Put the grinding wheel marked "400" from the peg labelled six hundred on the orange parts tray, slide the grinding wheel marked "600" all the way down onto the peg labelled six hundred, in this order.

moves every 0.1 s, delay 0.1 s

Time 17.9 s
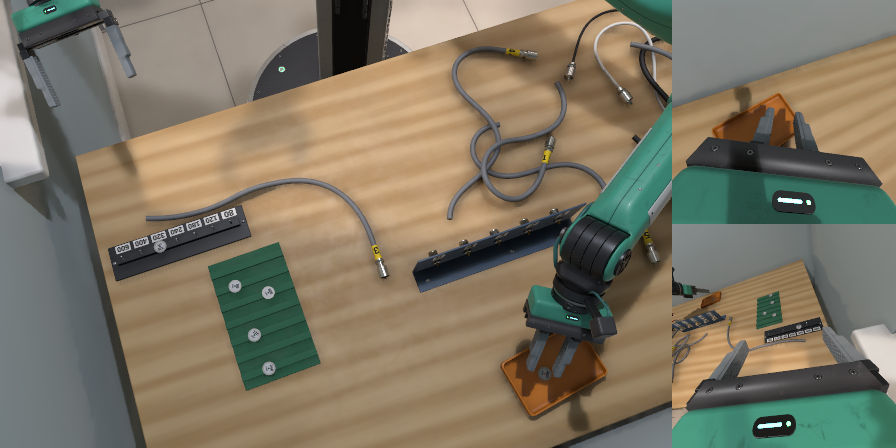C573 R411700362535550421406514468110e345658485 L574738267482571432403500526029e642695376

L454477514500507500515e489499485
L451486516500506500500e486500482
L450492516500505500500
L449496517500505500500
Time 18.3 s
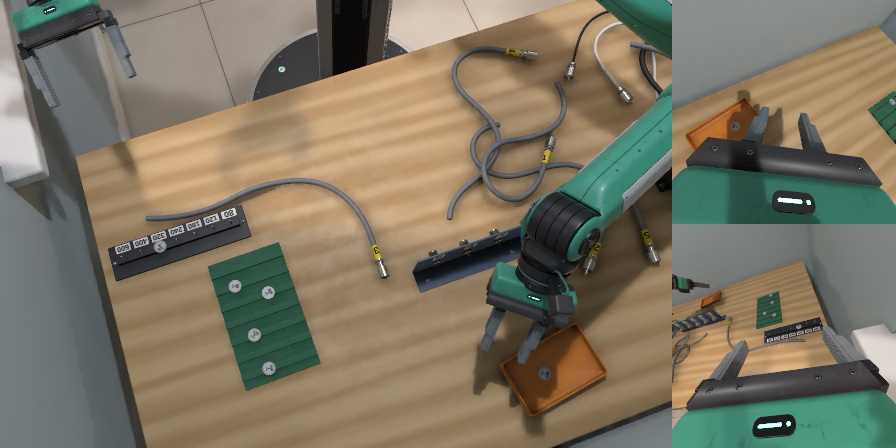C573 R411700362535550421406514468110e345658485 L554730273476571434406500535044e637696369

L449498517500505500500
L449499517500505501500
L449499516500505501500e474507478
L449499517500505500500e473505478
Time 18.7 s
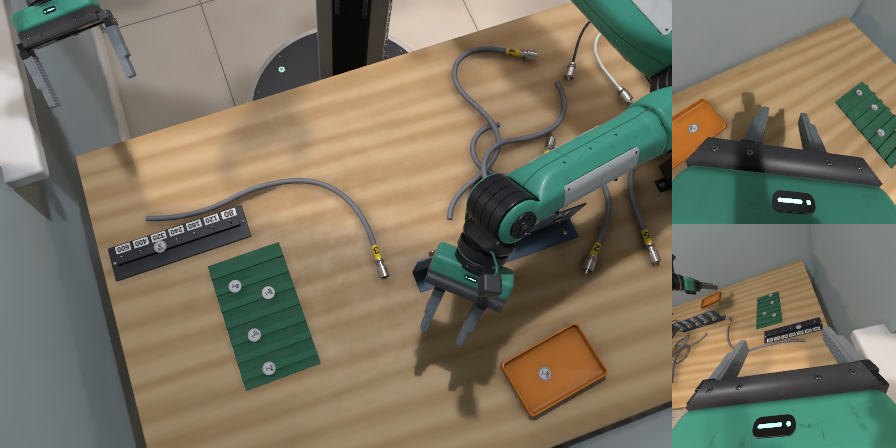C573 R411700362535550421406514468110e345658485 L532729280471571436409500541044e627700360

L449499517500505500500
L449501517500505500500
L450503517500506500500
L450506516500506500500
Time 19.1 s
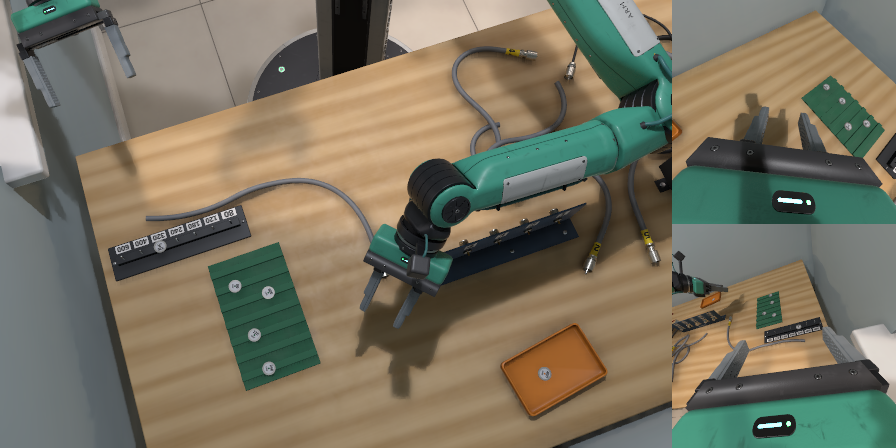C573 R411700362535550421406514468110e345658486 L510729287466571438412500548044e613703351

L451510516500505500500e464508483
L452514516500505500500
L454516515500505500500
L457521515500506500500
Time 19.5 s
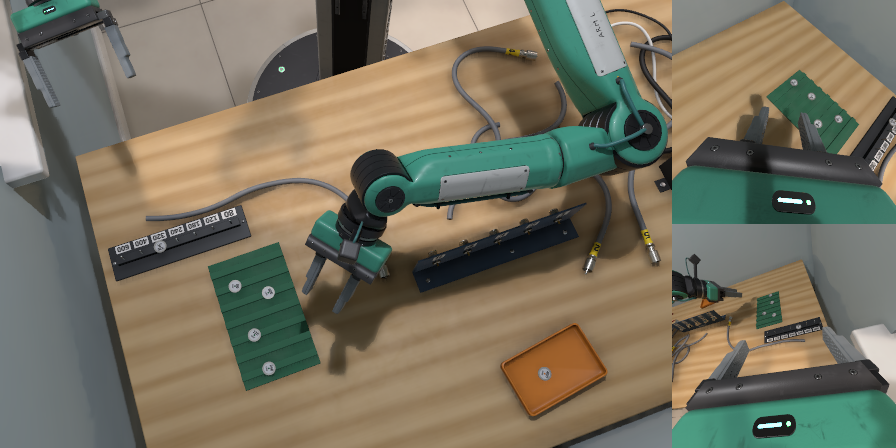C573 R410700362535550421406514468110e345658486 L488735293462571441417500555044e597708345

L461523514500505501500
L469521511500504501500
L477518508500503500500
L485513506500502500500
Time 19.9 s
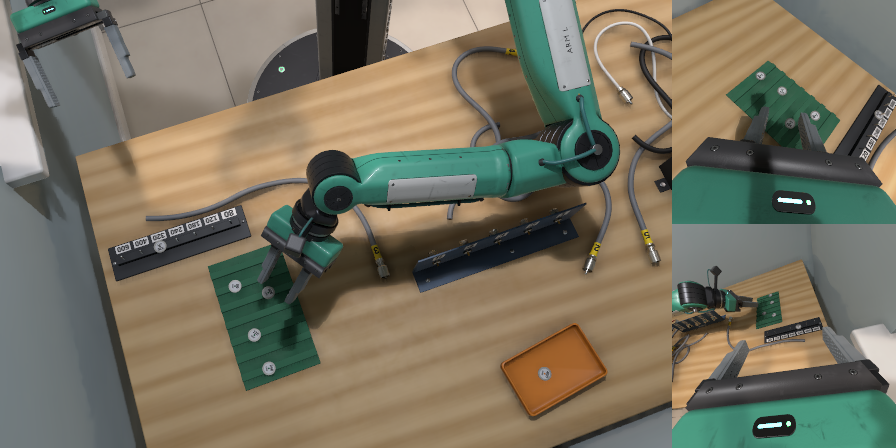C573 R410700362535550421406514468110e345658486 L473744298457571444420500561044e586714344

L491508505
L496503503500501501500
hold
hold
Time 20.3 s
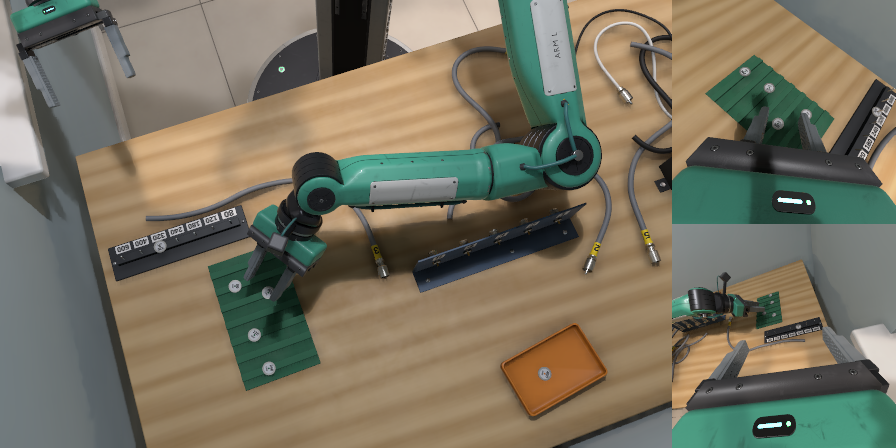C573 R410700362535550421406514468110e345658486 L469748299456571445422500562044e584716344

hold
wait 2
L502499500
hold
hold
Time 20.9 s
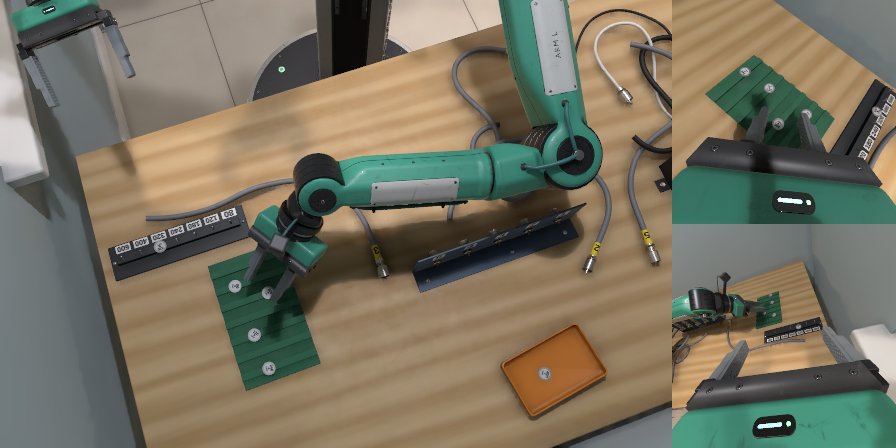C573 R410700362535550421406514468110e345658486 L469748299456571445422499562044e584716344

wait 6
L502507499500500500486e500500500
L503516497
L503518497
L501516500
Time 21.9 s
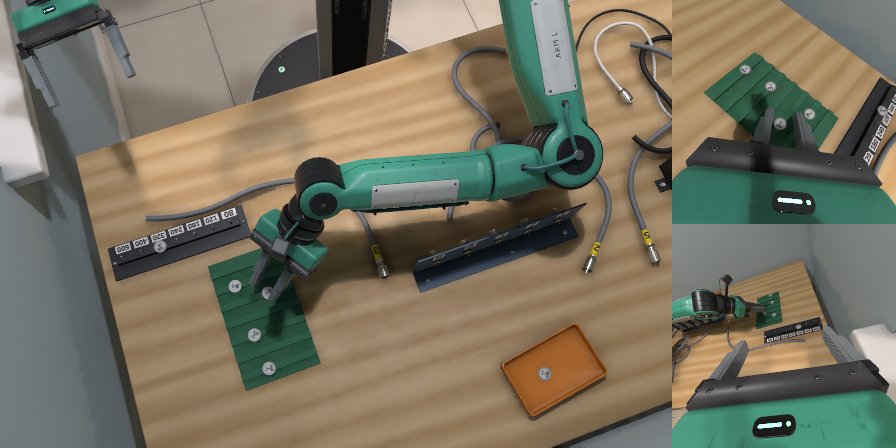C573 R410700362535550421406514468110e345658486 L469752298456571445422499562030e585717345

L501513501
L501511501
L501505500499500500500
L501501501
